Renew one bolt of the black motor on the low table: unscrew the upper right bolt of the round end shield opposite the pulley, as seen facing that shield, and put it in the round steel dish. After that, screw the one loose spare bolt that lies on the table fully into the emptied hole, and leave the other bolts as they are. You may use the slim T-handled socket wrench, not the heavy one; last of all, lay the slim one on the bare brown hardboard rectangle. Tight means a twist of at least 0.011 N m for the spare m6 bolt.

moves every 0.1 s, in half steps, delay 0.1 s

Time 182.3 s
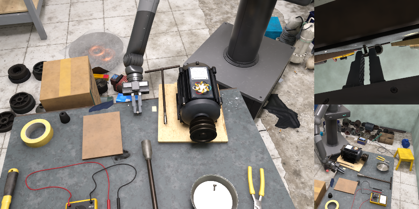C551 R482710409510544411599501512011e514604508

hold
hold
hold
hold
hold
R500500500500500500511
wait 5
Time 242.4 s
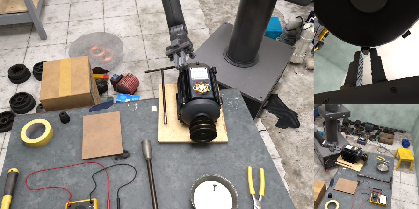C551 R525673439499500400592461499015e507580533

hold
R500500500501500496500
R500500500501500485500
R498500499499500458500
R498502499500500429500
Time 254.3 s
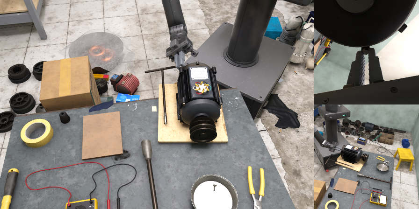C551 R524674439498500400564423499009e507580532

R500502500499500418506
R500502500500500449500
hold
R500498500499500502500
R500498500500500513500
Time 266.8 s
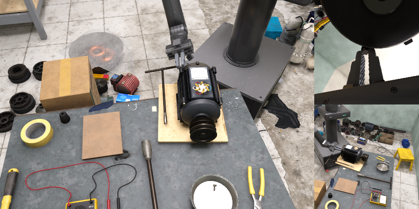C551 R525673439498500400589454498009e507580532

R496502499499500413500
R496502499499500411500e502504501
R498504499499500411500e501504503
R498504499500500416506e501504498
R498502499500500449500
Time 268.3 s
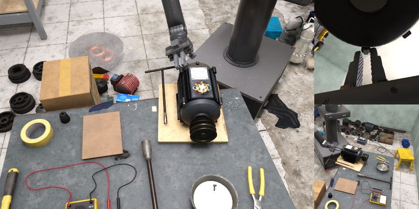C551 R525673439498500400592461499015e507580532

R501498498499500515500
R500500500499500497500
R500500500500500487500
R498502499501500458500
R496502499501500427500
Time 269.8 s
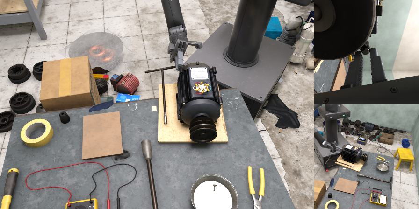C551 R524674439498500400535406499015e507580531

R503496499499500586500
R503496499501500589500
R504496501501500589500
R504498501500500584500e501502511
R502498501500500552500
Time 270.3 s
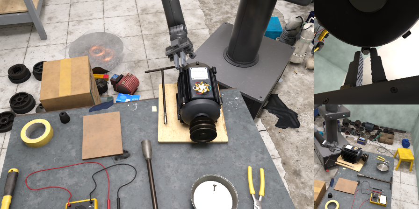C551 R525673439499500400592461499015e507580532

R500498500500500519500
hold
hold
R502500501499502497491
R502500501499502496500
R500500500501500492500
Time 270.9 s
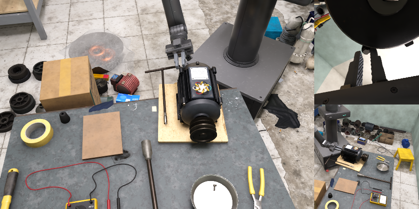C551 R525673439498500400595468498015e507581533

R498500499500500487500
R498502499500500475500
R498502499500500460500
R498502499499500464497
R500502500500500475497
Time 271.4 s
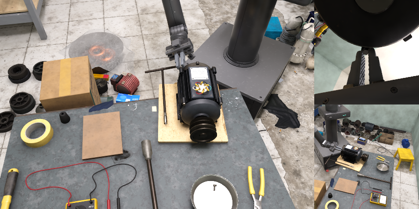C551 R525673439498500400585447498009e507581532

R500502500501500479500
R500502500500500481500
R500500500500500481500
R500502500501500479500
R500502500500500466500
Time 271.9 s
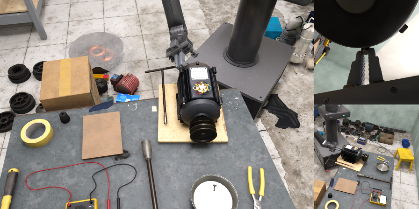C551 R524674439498500400573432499009e507581532

R498502499500498454500
R500502500500498460500
R500502500500500475500
R500500500499500483500
R500500500501500484500
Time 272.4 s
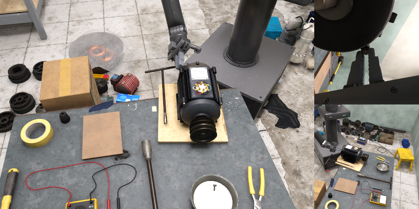C551 R524674439498499400549413499009e507581531

R500500500501500484500
R500500500500500481500
R500502500499500470500
R500502500500500460500
R500502500499500470500
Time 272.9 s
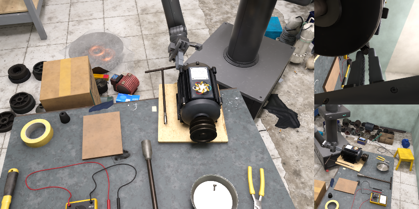C551 R524674439498500400529404500009e507581531

hold
hold
R501500498501498504506
R501500498502498507500e501498504
R501500498501500509500
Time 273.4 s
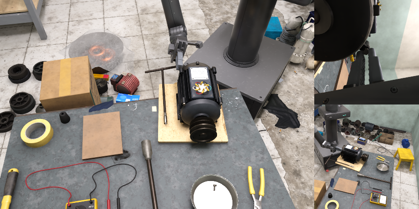C551 R524674439499500400522402500009e507581531

R501500498501500515500
R503498499500500544500
R502496501499500573500
R502496501500500584500
R502496501501500587500
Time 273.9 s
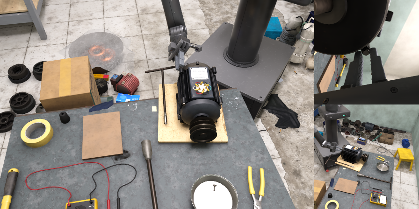C551 R524674439498500400558419499015e507581532

R503496499501500589500
R503496499501500582491
R502498501501500549500
R502500501499500515500
R500500500499500496500
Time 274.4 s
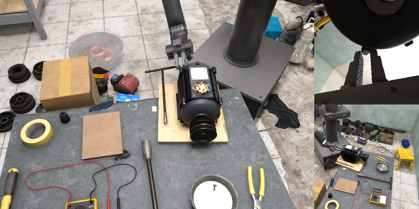C551 R525673439498501400595468498012e507580532

R500500500500500487500
R498500499500500473500
R498500499499500458500
R498500499500500449504e501502504
R498500499501500446500
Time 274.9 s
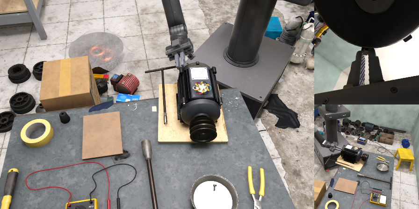C551 R525674439499500400584446499009e507580532

R498500499500500443500
R498502499499500445500
R498502499498500447500
R498502499500500448500
R498502499500500448500
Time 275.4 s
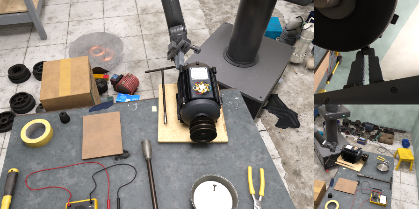C551 R524674439499500400547412499009e507580531

R500502500500500454500
R500500500501500471500
hold
hold
hold
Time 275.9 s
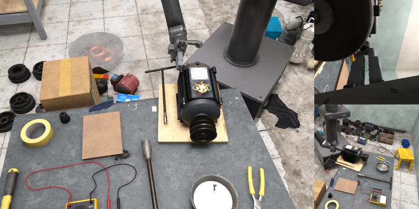C551 R524674439499501400521402499009e507580530

hold
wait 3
R500498500499502504510
R500498500498502506506
R500498500498500508500
R500498500499500516500
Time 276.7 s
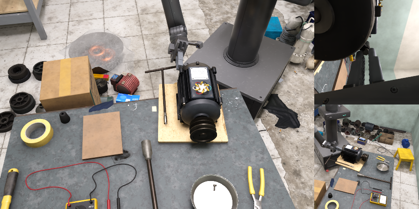C551 R524674439498500400525403500019e507581531

R502498501498500544500e501504509
R502496501500502571500
R503496499500502584500
R503496499501500587500
R504498499501500587500
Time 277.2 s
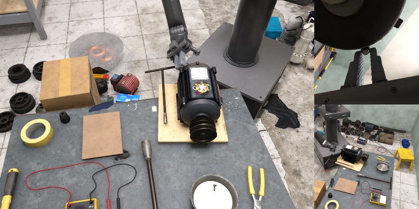C551 R525673439498499400577436499015e507581532

R504498499501500580491
R503498499501500549500
R502498501500500513500
R500498500499500496500
R500498500499500489500
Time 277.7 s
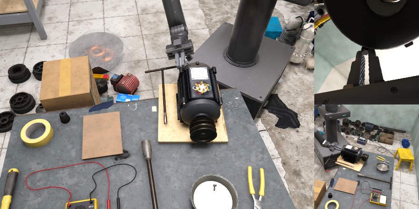C551 R525673439498500400594467498009e507580532

R500500500499500472500
R498500499499500458500
R500500500500500462500e501502504
R500500500500500475500e500502506
R500500500500500481500
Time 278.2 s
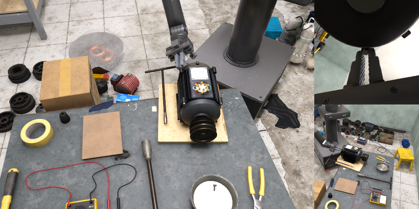C551 R525673439498500400582442498009e507581532

R500500500500500481500
R500500500500500481500
R500500500499498479500
R500500500499498466500
R500500500498500453500
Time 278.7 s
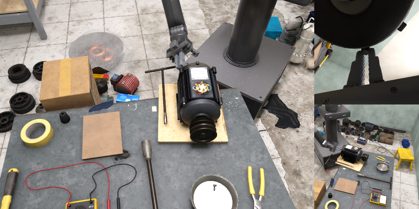C551 R524674439498499400567426499009e507581532

R500500500500500448500
R500500500500500449500
R500500500500500462500
R500500500499500477500
R500500500499498483500
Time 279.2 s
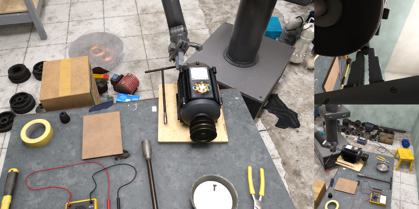C551 R524674439497500400534406499009e507581531

R500498500499498483500
R500498500499500483500
R500498500499500485500
R500498500499500491500
hold
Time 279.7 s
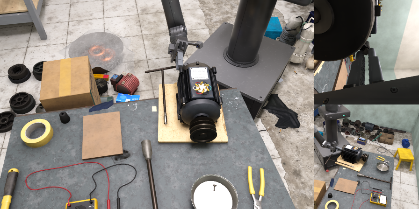C551 R524674439498500400521402500009e507581531

hold
R500498500499500502506
R500498500498500506500
R500498500499500508500
R500498500499500515500
R500496500499500542500e501502509
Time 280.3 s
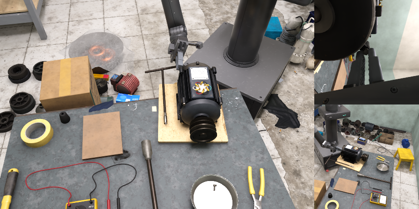C551 R524674439498500400526403500012e507581531

R502496501500500571500
R502496501500500584500
R503498499501500587500
R504498499501500587500
R504498499499500580491
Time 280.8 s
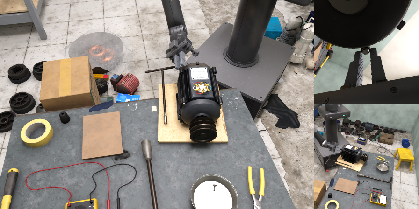C551 R525673439498500400581442499015e507580532

R502498501499500548500
hold
R500500500501500496500
R500500500500500487500
R500500500500500473500
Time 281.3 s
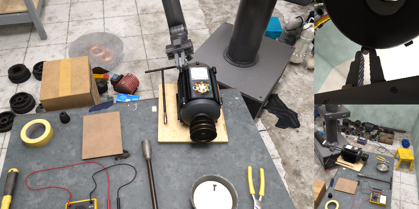C551 R525673439498500400594465499009e507580532

R498500499499500458500
R498500499500500448500e501502504
R500500500500500500500
hold
hold
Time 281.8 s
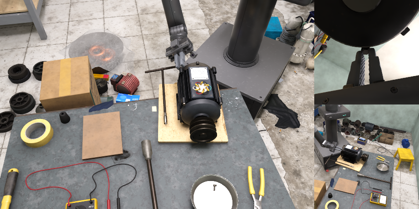C551 R525673439498499400586449499009e507581532

hold
R500498500500500500504
hold
R500500500501500490500
R498500499502500475500
R498500499500500475500
R500500500500500487500
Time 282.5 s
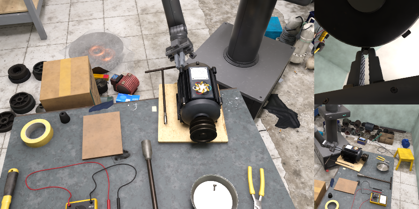C551 R525673439499500400581441499010e507580532

R500500500
hold
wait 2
R500500500501502498510
R500500500501502498506
R500500500500500500500
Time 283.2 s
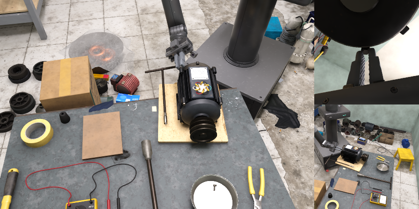C551 R524673439498500400579438498010e507580532

hold
hold
hold
hold
hold
R500500519
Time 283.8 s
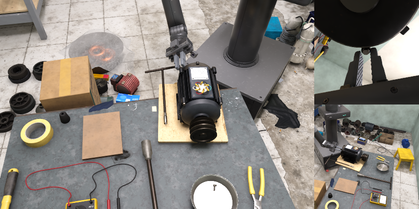C551 R524673439498500400579439499016e507580532

R499500535502500501514
R496502539508498502500
R491504533513494504500
R483508520525490508500
R474512508537488514500
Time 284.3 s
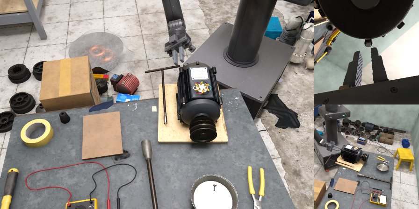C551 R523675447502511401581442495027e506572533

R469516505547484517500
R465518505551482519500
R462518507553482519500
R463518509555482520500
R463516509555482520500
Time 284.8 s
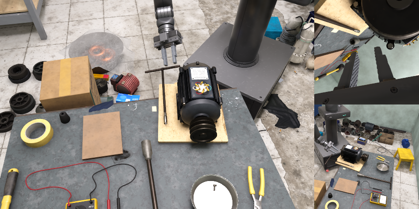C551 R513680449511555418591461486030e507547514

R461516510555482520500
R463518511555482520500
R470524507555482520500
R480534502555482518500
R490540499553484517500
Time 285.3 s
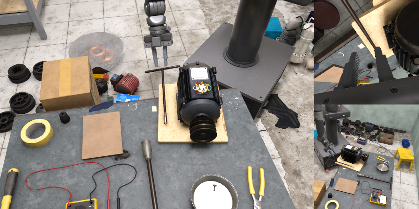C551 R505686452510590457598484489030e516534486

R496542494549484518500
R500542494545484517500
R502534494536488514500
R503522497524492510500
R503512499
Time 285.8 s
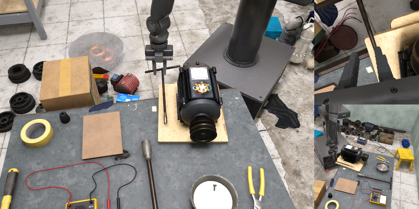C551 R504695451500600491600499498030e532539455

R503506499504500501500
hold
hold
R506514494500496500496
R513530485500494500500
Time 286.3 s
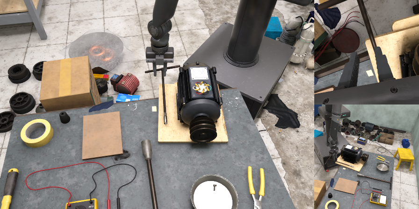C551 R505696450500600493600500499030e534541453

R516542482502494501500
R515544486502494501500
R511540491
R505532497e484526511
R504518499e486514512
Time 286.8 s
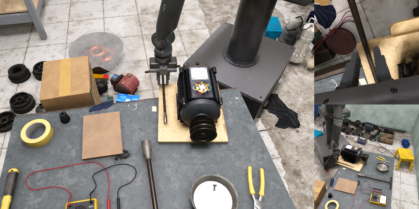C551 R508707447500600494600500503026e533551451

Re494504506
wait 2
R500500500
R500502500
R500504500
R500504500
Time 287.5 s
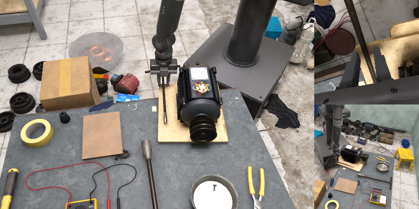C551 R508708447500600494600500503026e532552452

R500504500
R500504500
R500504500
R500504500
R500500500
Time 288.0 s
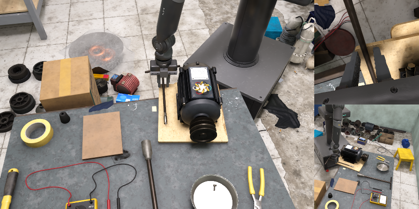C551 R508709447500600494600500503026e532552452

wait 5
R500500500500500500474
hold
hold
hold
hold
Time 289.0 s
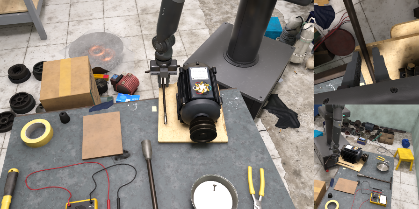C551 R508709447500600494600500503013e532553452

hold
hold
hold
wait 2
R496478501
R491456501
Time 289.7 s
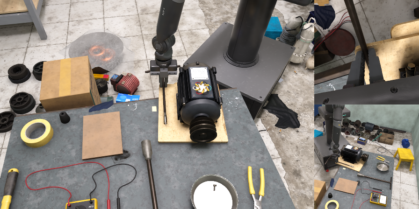C551 R508708447500600494600500503010e533551452

R477434501498500499500
R465420499497500501500
R453414497497502501500
R444418492495502503500e517448499
R437430475492504504500e505462510
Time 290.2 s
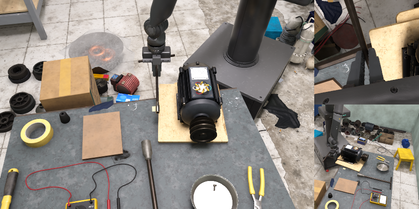C551 R498688446499600491600501502010e538537450

R433446455487506506500e496476513
R434470432482508509500e487498513
R436486420480510510500
R439496415477510512500
R440498413477510512500
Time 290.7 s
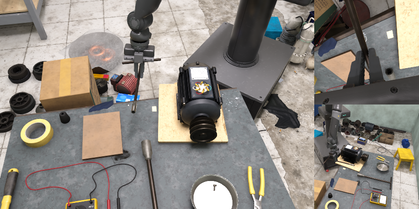C551 R480681428490597476599508493010e535537453

R440500413477510512500
R441498411477510512500e473538519
R439498415477510512500e472542520
R440498413477510512500e476548515
R442502414477510512500
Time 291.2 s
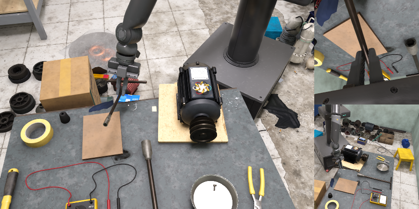C551 R464681405478588459597516481010e529548457

R443506416478510510500
R455522431483508507500
R469538448489504507500
R481544468494502504500
R490536484
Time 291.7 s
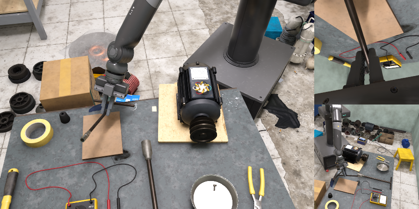C551 R453689389470581449595519474010e529567456

R498520493
hold
hold
hold
R502512492497500501500
R506524489
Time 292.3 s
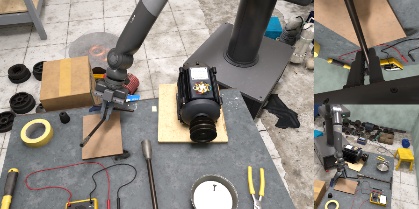C551 R453691388470581449595519474010e529572456

R507530492500500500500
R500522494
R497522495
R494522494
R492524491
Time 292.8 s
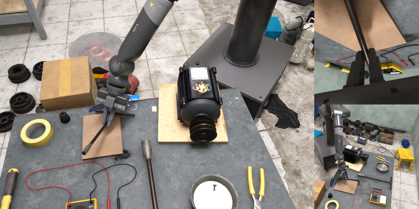C551 R453699386470581449595519474010e532582454

R492522491
R492522493
R492522493
R493522496
R496520494
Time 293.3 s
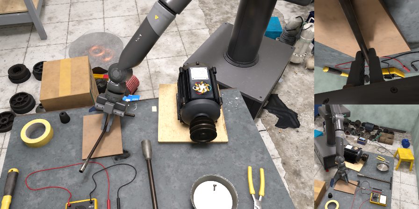C551 R451705384470581449595519474009e535594455

hold
R499502497
hold
hold
R498500499
